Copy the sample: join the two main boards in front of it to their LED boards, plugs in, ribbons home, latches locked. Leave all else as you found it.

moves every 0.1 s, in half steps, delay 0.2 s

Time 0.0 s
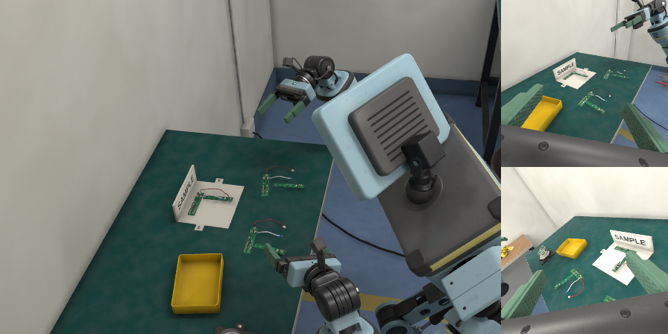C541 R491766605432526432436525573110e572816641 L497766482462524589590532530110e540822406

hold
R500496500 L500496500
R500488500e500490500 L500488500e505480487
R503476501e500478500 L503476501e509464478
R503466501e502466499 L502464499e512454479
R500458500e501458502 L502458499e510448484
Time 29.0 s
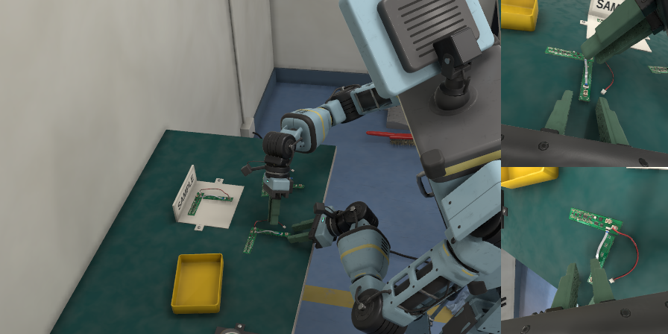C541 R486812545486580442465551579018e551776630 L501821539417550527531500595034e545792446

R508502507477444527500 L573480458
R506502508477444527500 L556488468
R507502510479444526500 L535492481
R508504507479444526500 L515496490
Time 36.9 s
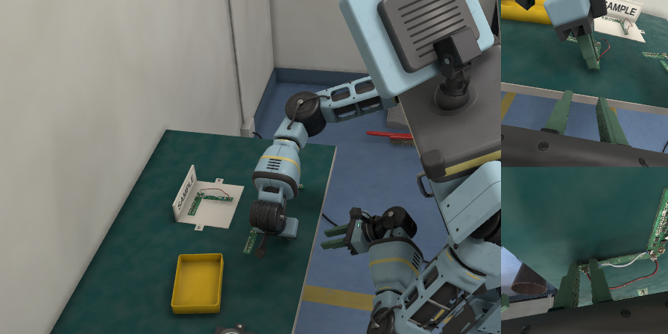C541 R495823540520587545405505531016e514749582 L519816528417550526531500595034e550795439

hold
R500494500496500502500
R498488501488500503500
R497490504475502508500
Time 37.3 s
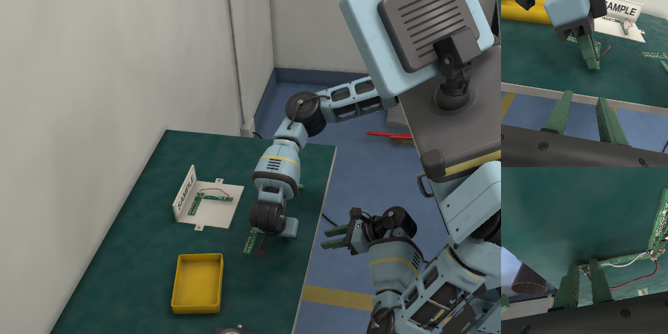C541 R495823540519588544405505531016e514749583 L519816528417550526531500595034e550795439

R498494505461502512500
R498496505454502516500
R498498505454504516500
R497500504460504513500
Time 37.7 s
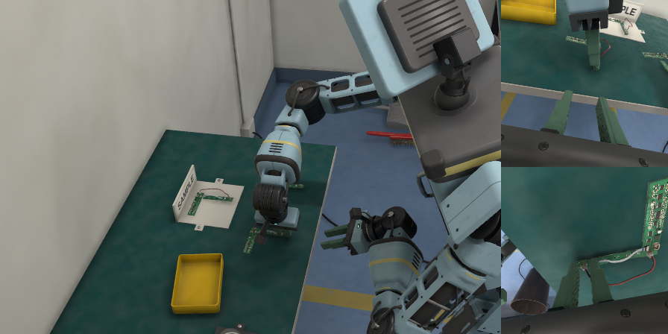C541 R494821541512597521405505531016e516748599 L519816528417550526531500595034e550795439

R498498501467502510500
R498498501480500505500
hold
hold
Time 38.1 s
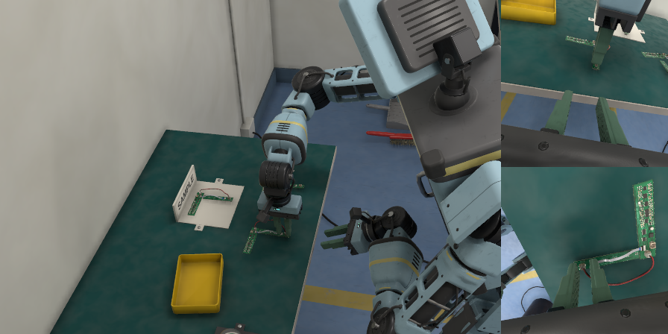C541 R494820542504600497405505531016e521749612 L519816528417550526531500595034e550795439

hold
R498502501
R496504502499500503500
R496506502
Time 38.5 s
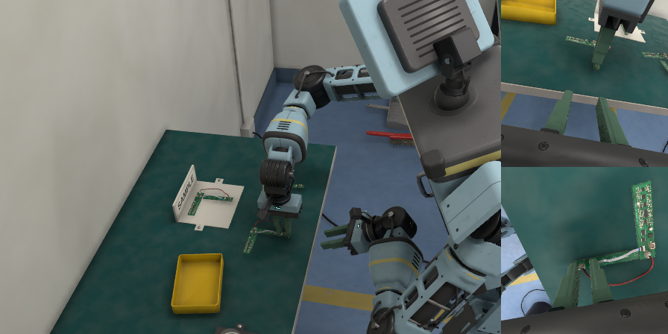C541 R494820542505600497405505531016e521749613 L519816528417550526530500595034e550795439

R498506501
R498504501
R500504500
R500504500
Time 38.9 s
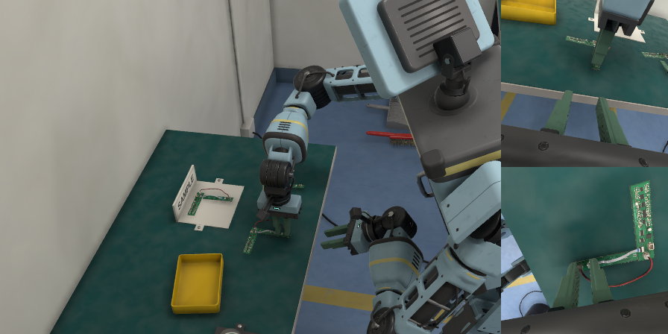C541 R493821542503600496405504531016e521750613 L519816528417550526531500595034e550795439

R500504500
R500504500
R500506500
hold
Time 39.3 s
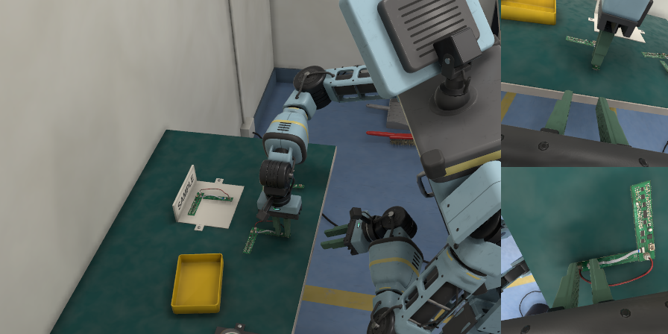C541 R493822542503600496405504531016e521750613 L520816528417550526531500595034e550795439

R500506500
R502508499
hold
hold
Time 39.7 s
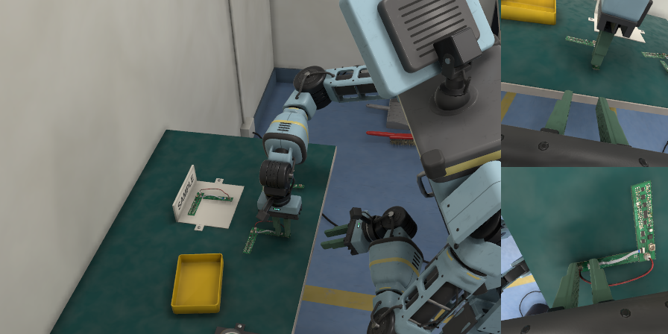C541 R493822542503600496405504531016e521750613 L520816528417550526531500595034e550795439

R503508501
R503510501 L500500500
hold
hold
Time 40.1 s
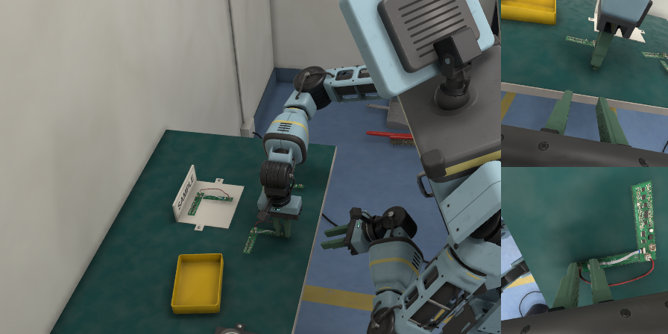C541 R493822542503600496405504531016e522750613 L520816528417550526531500595034e550795439

R501510502
R503512501
hold
R503514501
hold
hold
R501516502
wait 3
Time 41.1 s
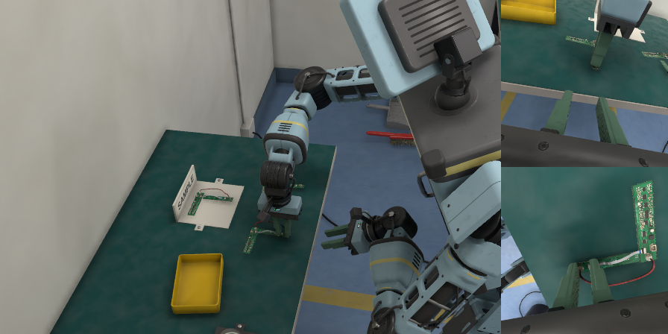C541 R493822542503600496405505531016e522750613 L520816528417550526531500595034e550795439

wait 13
R501508502
R500500500
R500496500
R502494499
R504492498
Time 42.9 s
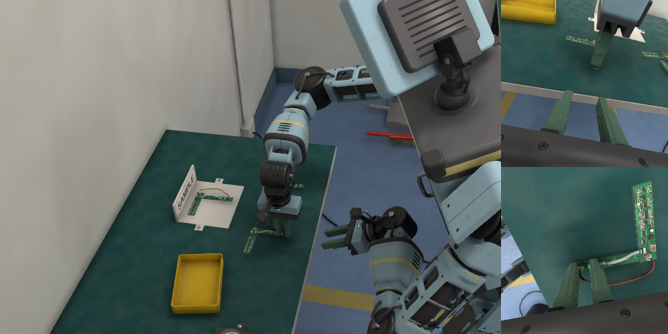C541 R493822542504600496405505531016e521750613 L520816528417550526530500595034e550795439

R504490498
hold
R502498499
hold
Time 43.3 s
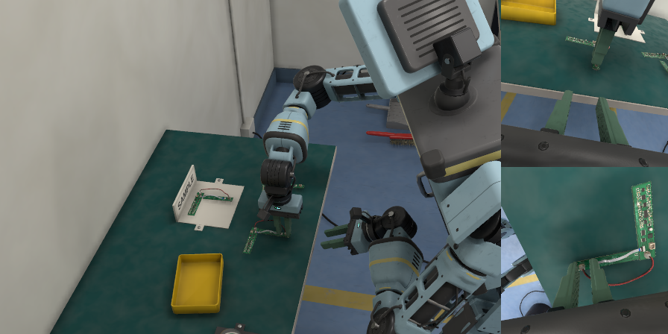C541 R494820541503600496405504531016e521749613 L520816528417550526531500595034e550795439

hold
R496504502
R495506503499502498500
R495508503
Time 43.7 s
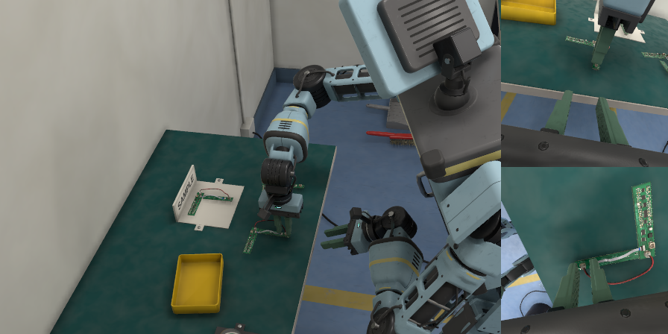C541 R494820541503600496405504531016e521749613 L520816528417550526531500595034e550795439

R496506502
R498506501
R500506500
hold
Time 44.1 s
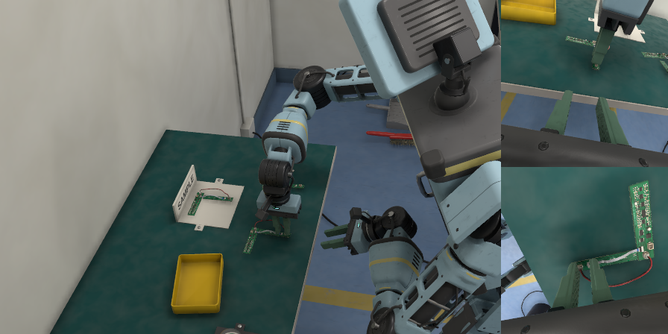C541 R493821542504600496405505532016e522750613 L520816528417550526531500595034e550795439

R500504500
R500504500
R502506499
hold
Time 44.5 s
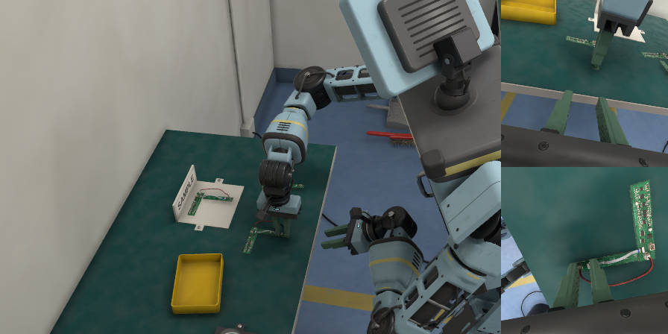C541 R493822542504600496405505532016e522750613 L520816528417550526531500595034e550795439

hold
R502508499
hold
hold
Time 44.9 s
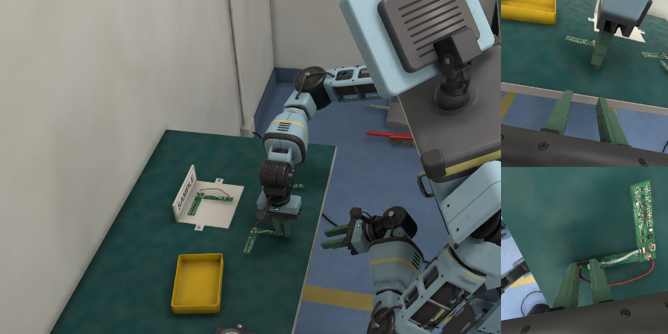C541 R493822542504600496405505532016e522750613 L520816528417550526531500595034e550795439

R503508501
R503510501
hold
hold
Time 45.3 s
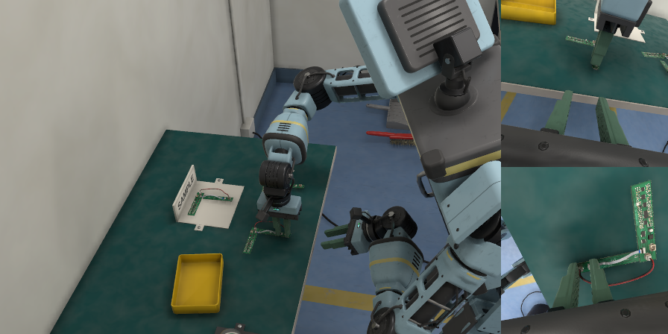C541 R493822542504600496405505532016e522750613 L520816528417550526531500595034e550795439

R503512501
hold
R503514501
R503514501
hold
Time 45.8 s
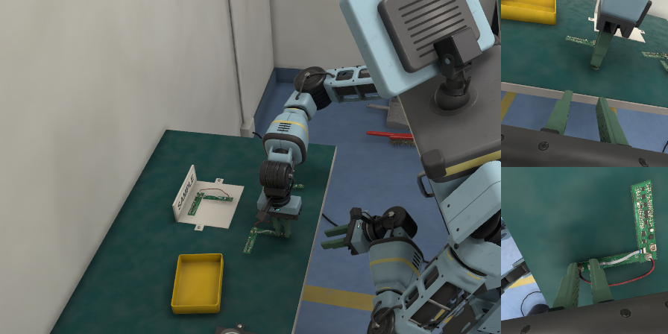C541 R493822542504600496405505532016e522750613 L520816528417550526531500595034e550795439

R503516501
hold
hold
R504518503
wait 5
